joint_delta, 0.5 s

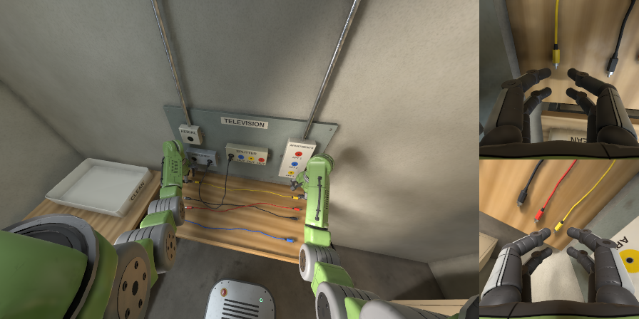R joints 2 13 15 91 53 -139 14, 563 -215 138, 18 0 -98, 78 60 15, 24, tips 18 -20 147, 18 20 146, -18 21 147, -18 -20 146. L joints 22 31 9 56 146 113 120, 598 387 63, 8 -2 -100, -100 3 -9, 24, tips 19 20 146, 18 -20 146, -18 -20 147, -18 20 147. Torso joints 829. Base. Head 9 48. Camera 113 13 824, 66 11 -75, 16 -99 0

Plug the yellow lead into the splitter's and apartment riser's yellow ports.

R535543444389407661663501i500500500m500500500r500500500 L500500500500500500500500t500500500i500500500m500500500r500500501 B500500500 E501499
